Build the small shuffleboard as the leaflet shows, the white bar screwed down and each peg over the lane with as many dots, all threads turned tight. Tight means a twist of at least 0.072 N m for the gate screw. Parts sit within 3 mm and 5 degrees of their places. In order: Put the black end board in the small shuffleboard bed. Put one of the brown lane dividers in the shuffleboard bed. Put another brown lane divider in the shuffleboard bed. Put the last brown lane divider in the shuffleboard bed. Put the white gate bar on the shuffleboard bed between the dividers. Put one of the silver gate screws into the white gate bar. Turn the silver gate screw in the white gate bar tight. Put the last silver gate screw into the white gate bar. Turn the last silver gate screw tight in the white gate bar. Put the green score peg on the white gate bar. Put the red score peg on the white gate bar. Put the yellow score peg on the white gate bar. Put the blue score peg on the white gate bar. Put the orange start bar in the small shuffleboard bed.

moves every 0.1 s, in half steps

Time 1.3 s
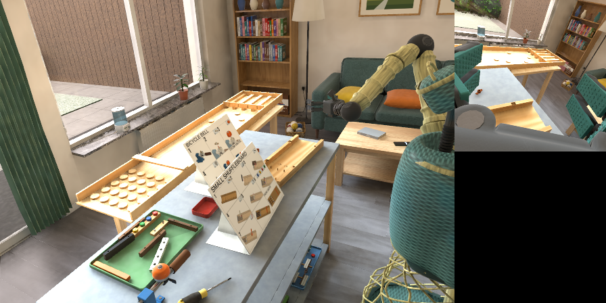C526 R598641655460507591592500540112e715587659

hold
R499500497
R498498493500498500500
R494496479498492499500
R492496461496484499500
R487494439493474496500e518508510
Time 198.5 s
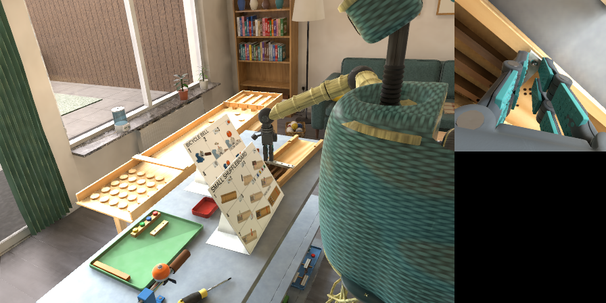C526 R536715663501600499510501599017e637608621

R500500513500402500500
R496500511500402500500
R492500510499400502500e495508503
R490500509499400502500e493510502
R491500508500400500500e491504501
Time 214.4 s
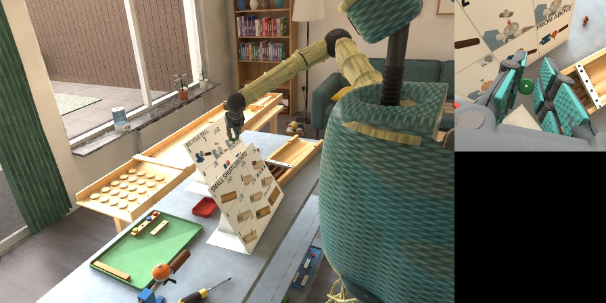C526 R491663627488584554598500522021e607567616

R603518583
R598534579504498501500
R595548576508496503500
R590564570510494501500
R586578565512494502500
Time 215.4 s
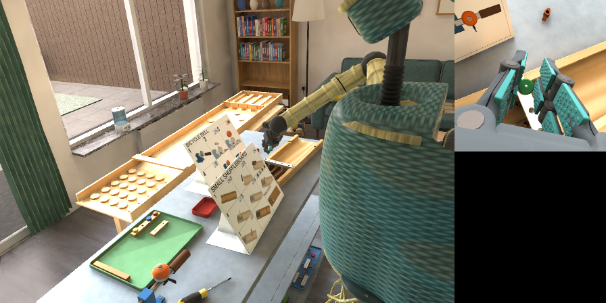C526 R535699662481576563596500529021e649593618

R508550503502498501500
R501528498
R499512497
hold
R501500498
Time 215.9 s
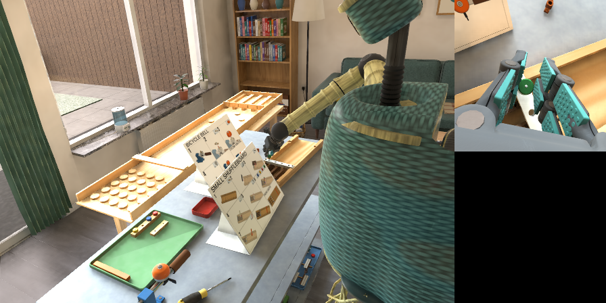C526 R536707662480575563595500530021e646595619

hold
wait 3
R499498497
R497498495
hold
hold
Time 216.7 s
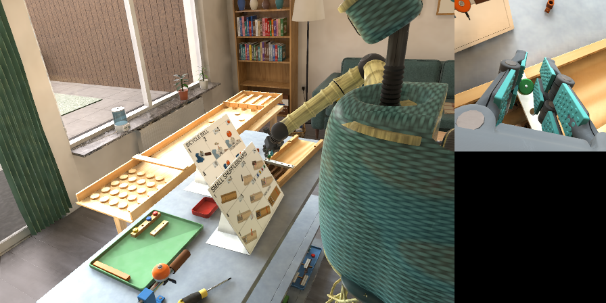C526 R536707662480575563595500530021e646595619

hold
R500502500499500497500
R499506502497500497500
R498508499497500497500
R498508499
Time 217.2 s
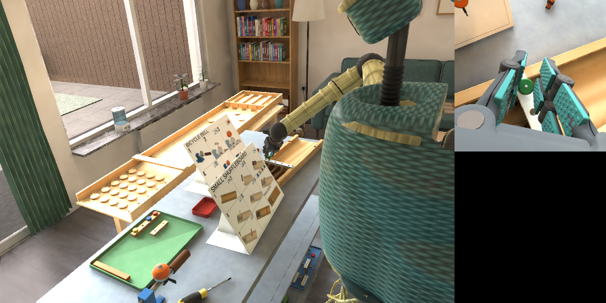C526 R536709662482577562595499530021e645595619

R498510499
R499510497
R501510498
R501510498
R500508500
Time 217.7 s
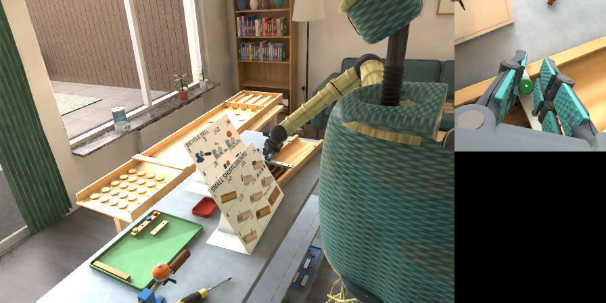C526 R536712662482577562595499530021e643595620

hold
hold
R500500500
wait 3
R501498498500500500510
R501498498500500500509
hold
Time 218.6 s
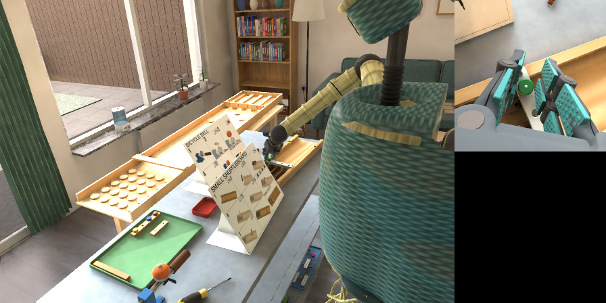C526 R536712662482577562595499530025e643595620

hold
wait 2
R500496500
R500490500
R499474497
R497454497500500500504
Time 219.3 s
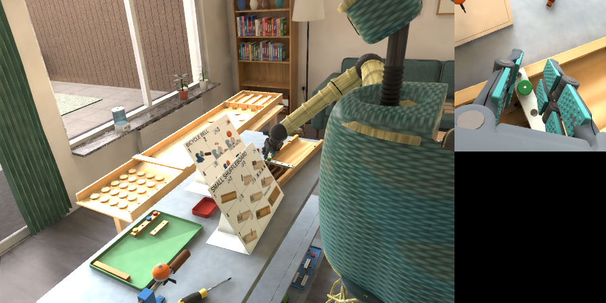C526 R536710662482577562595499530030e644595619

R489428494498498499500
R479408487494496498500
R460396476491492497500
R439392463489490496500
R422400451485488493500
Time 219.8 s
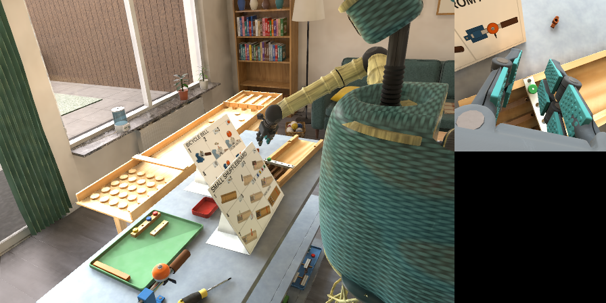C526 R530687658480580557594499534034e648587617

R410412442485488493500
R401426435487488494500
R398438428489490494500
R396454421491492497500
R395468418494492498500e394458494
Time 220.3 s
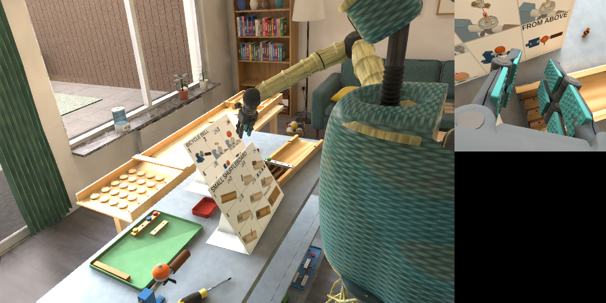C526 R501666639479587544590499544034e625569617

R393480416e387464490
R395492412500498500500e380470485
R395502412502498501500
R395508412503500503500
R394516414505502504500
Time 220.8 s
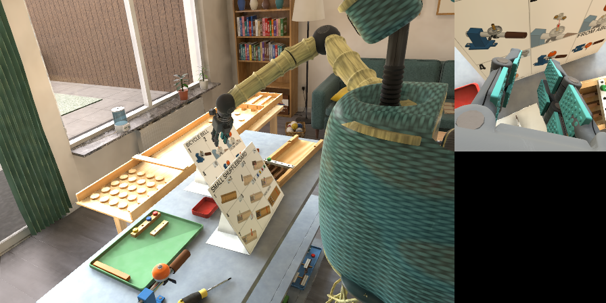C526 R472664615478587544589499546034e591561612

R393522416505504504500
R395528418507504504500
R396532421507506504500
R395536423509506505500
R394538425509504505500
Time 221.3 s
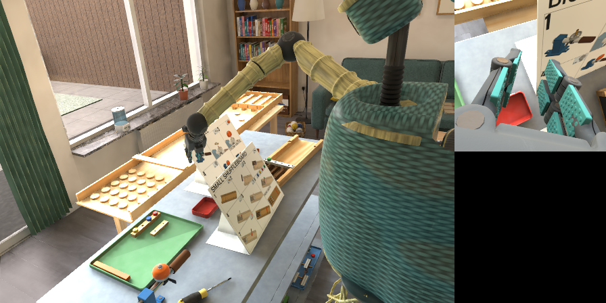C526 R443673593478584550591499541034e553564598

R391540428511502506500
R391542430511502506500
R392546432511502506500
R394550437513500506500
R403566442513498506500
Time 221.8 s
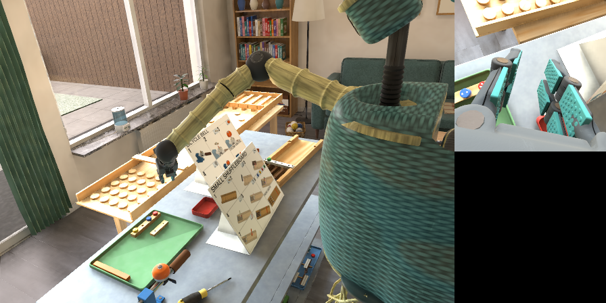C526 R413685573477578559592498539034e521577577

R415580451511498506500
R438590464507498504500
R462590481505498504500
R483574494
R496554501
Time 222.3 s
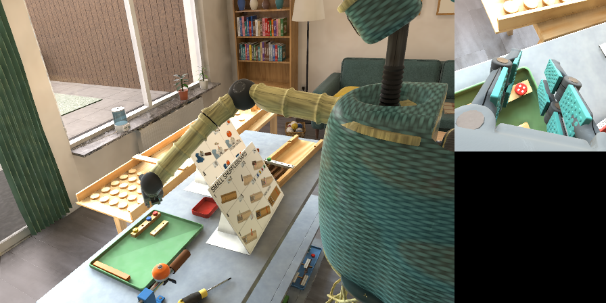C526 R398707564475574563592498539034e506598562

R501530503
R503514503
hold
hold
hold
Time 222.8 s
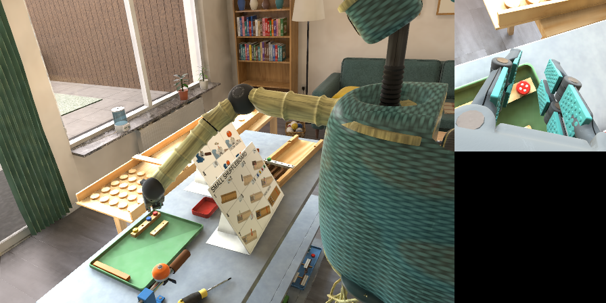C526 R398713564474573563592499540034e505601562

hold
hold
R501500503
hold
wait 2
R498502499
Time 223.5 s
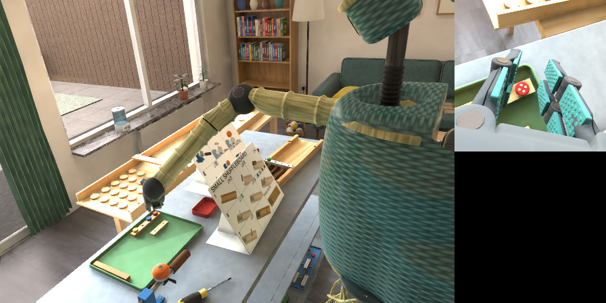C526 R398713565474573563592499540034e505601562

R498504499502500501500
R499506497
R499508497
R499510497
R501510498
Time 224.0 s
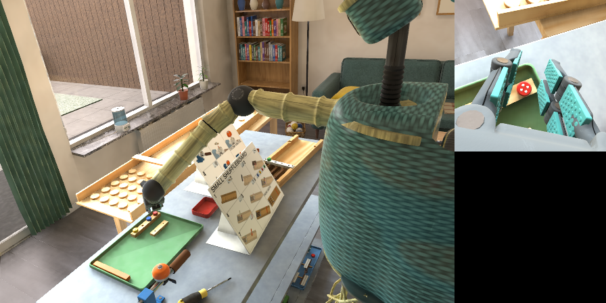C526 R398714564474573563592499540034e505603561

R501510498
R501510498
R501510498
R500510500
R500508500
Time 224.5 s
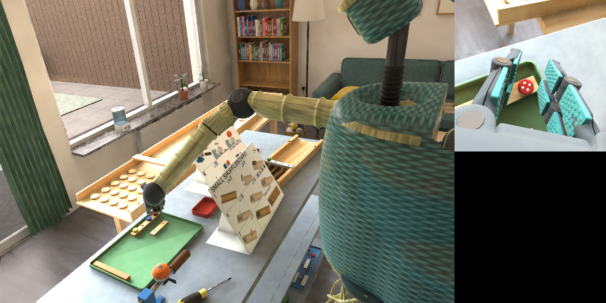C526 R398717564474573563592499540034e504605561

hold
hold
R500498500500500500466
hold
hold
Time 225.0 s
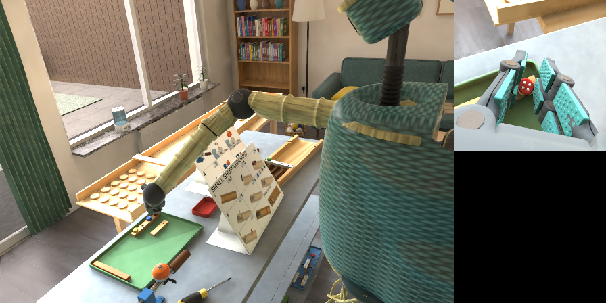C526 R398718564474573563592499540020e504605561

hold
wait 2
R500496500
R500490500
R501476498
R503458499
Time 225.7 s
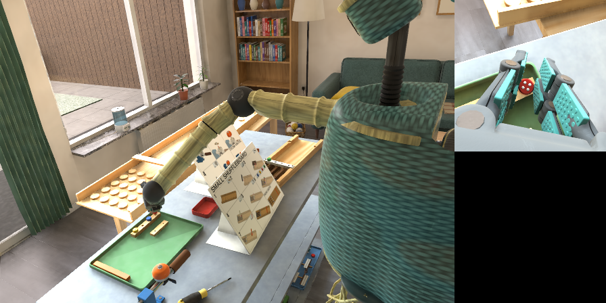C526 R398714564473573563592499540020e505603561

R508434503
R518416510
R540404524
R564406534
R585418548
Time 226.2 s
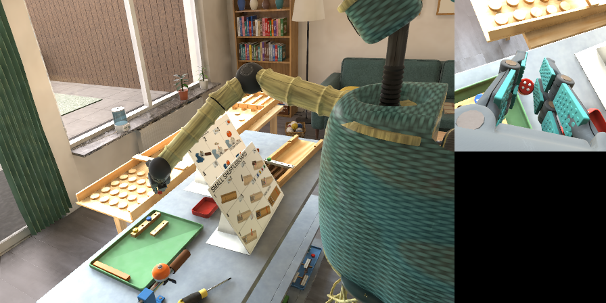C526 R409691570472572563591499540020e514584571

R600434555501500498500
R606448561
R609456564501502498500
R611460567501504498500
R610458568499504497500
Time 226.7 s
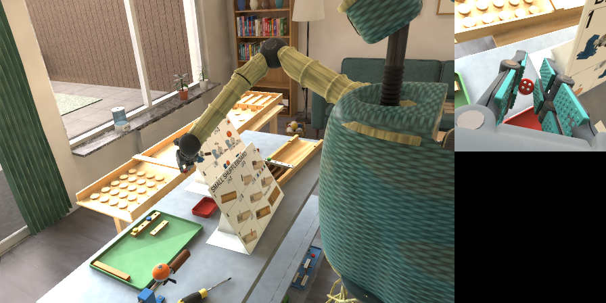C526 R438677587473572564592499540020e539566589

R609460570497506497500
R607460572496506499500
R606462574496506499500
R606464575497508497500
R603466577495510496500
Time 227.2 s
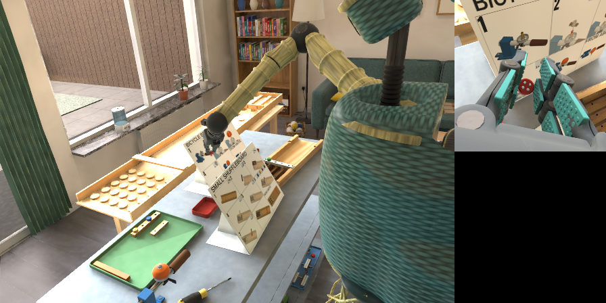C526 R467666607477574563594499535020e571557603

R603470577495510496500
R606474580495510496500
R605480582494512498500
R605488582494512498500
R606498580495512496500
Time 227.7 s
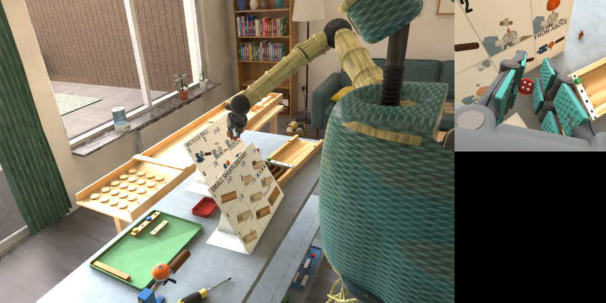C526 R493661627483578560596500527020e605556612

R607508578497510497500
R606520574500508500500
R606536567502506501500
R605552558504504499500
R597568549506502500500
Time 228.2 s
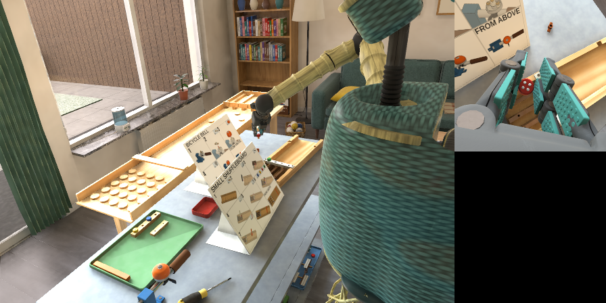C526 R525671649487578561598499521020e636568615

R590582541508500501500
R578594530510498501500
R566602522510496501500
R546600513508496503500
R528592505
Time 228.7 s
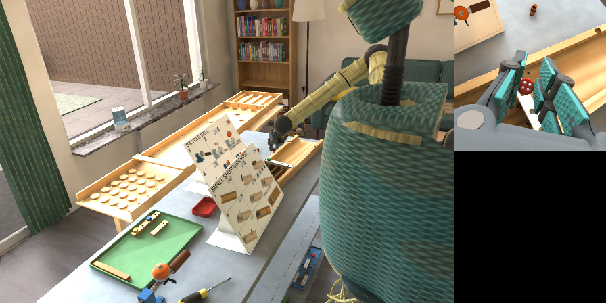C526 R543697656485573567597499523020e650585616

R513570500502500501500
R504548499
R501526498
R501510498
R501502498
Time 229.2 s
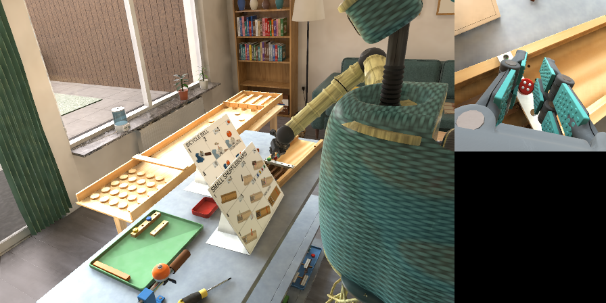C526 R544707656485573567597499523020e646589618

hold
R499500497
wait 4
R499498497
hold
hold
hold
R499500497
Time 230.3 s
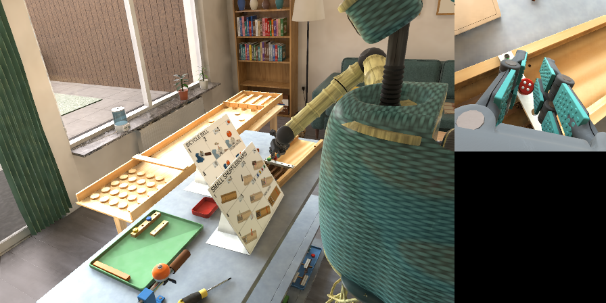C526 R544707656485573567597499523020e645589618

R499504497
R500508500502498501500
R500510500
R501510498
R499510497
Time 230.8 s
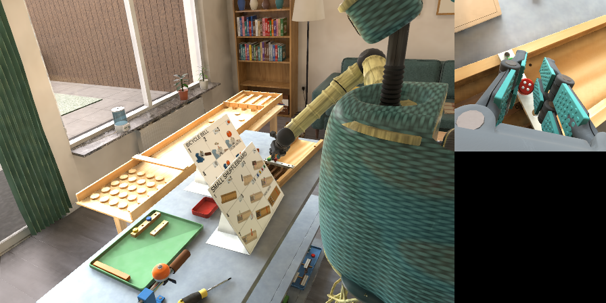C526 R544709656484572567597499524020e645590619

R498512499
R498510499
R500506500
hold
hold
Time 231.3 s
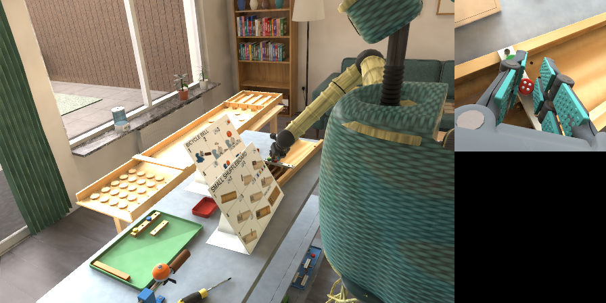C526 R544712656484572567597499524020e643591619

R499500497
R499500497500500500510
hold
hold
R500496500
hold
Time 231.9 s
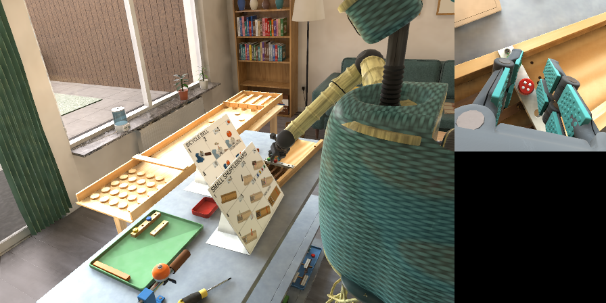C526 R544712656484572567597499524030e643591619

hold
hold
R499496497
R499490497
R498474499
R498456499500500500504
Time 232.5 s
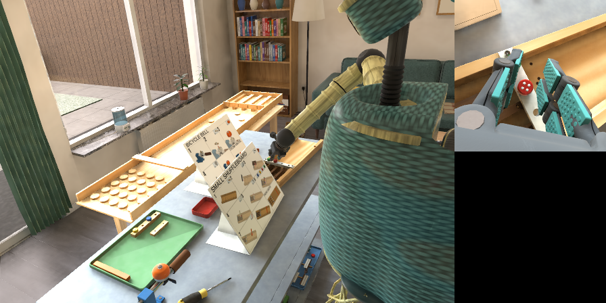C526 R544709656484572567597499524030e645590618

R492432493498498499500
R479410487496494499500
R461398478492488497500
R441392468491484497500
R425396458489480496500
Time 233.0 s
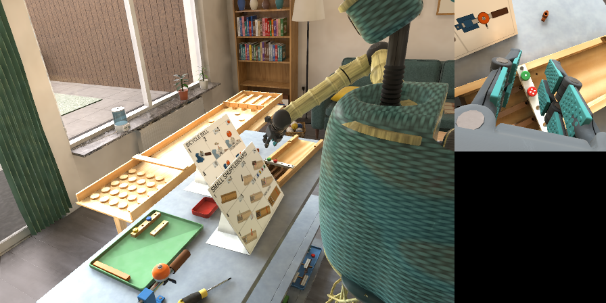C526 R536685651480576562595499532034e652582615

R415406451487478494500
R409418444489478494500
R401430437489478494500
R396444432491480495500
R390458425492482497500
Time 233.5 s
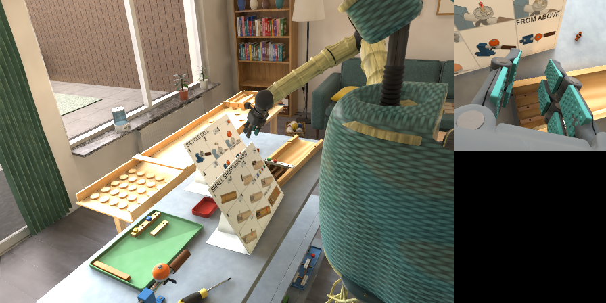C526 R510664636472582549586499551034e633562613

R391478423494484498500
R390492419496486499500
R393508418498490499500
R393518418500492500500
R393526416501494503500
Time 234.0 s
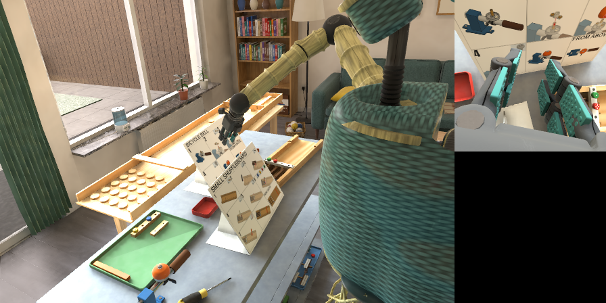C526 R481663614469584544580498560034e600552609

R393530416501494503500
R396534419503492503500
R398538420503490505500
R396540419503490505500
R396540421504490506500
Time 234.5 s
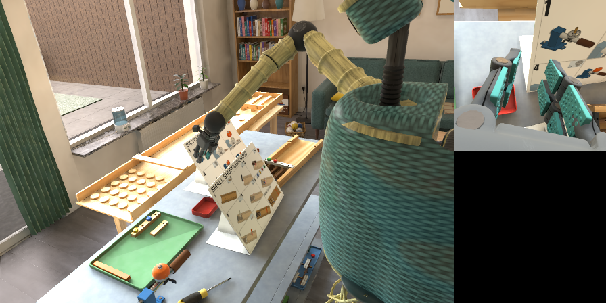C526 R452672591464582544576499565034e565555600

R396542419504488506500
R398542420504486506500
R398542420504486506500
R398542421504484506500
R396542421504484506500
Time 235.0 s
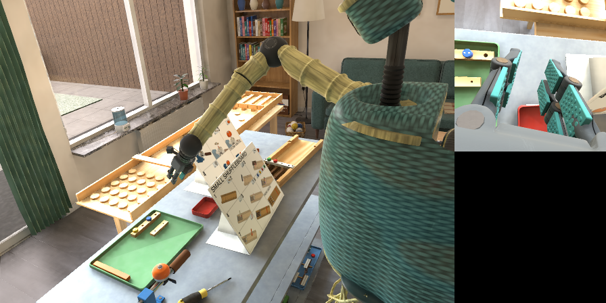C526 R424684569456579542567499574034e536566587

R396542419504482506500
R398542420504480508500
R398542420504480508500
R401546423504480508500
R405552426504480508500
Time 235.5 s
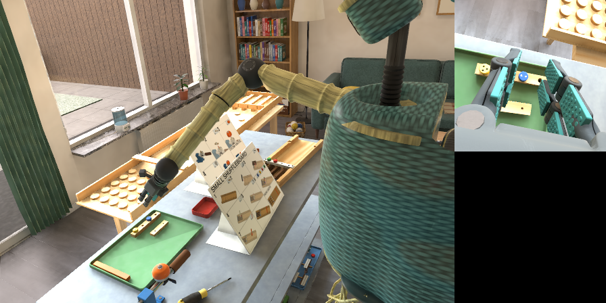C526 R396696548445575536554499584034e514581570

R418560437504482508500e444566441
R438562452503486505500
R463556471501490504500
R485546489
R496530499
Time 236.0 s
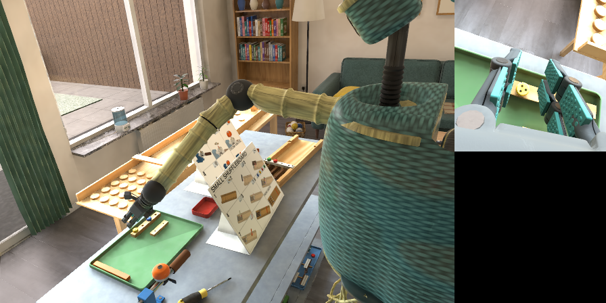C526 R381710536439573531545499589034e504597559

R500514500
hold
hold
hold
hold
hold
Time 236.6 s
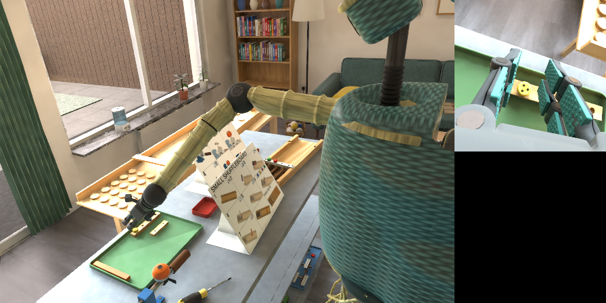C526 R381713536439573531545499590034e504598559

R500502500
hold
hold
hold
R502500501
R502504501
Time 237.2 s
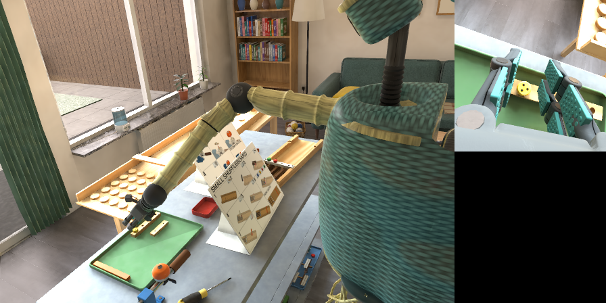C526 R381713536439573531545499590034e504599559

R500506500
R500508500
R500508500
R500508500
R500508500
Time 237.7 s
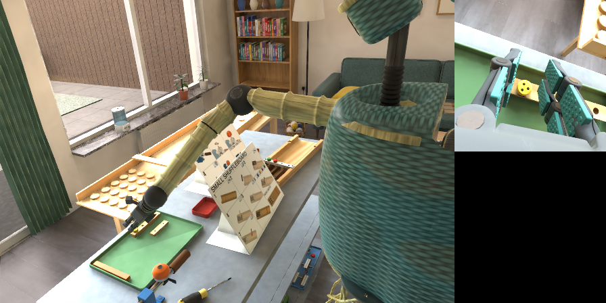C526 R381716536439573531545499590034e503600559

R500510500
R501510498
R501510498
R500508500
hold
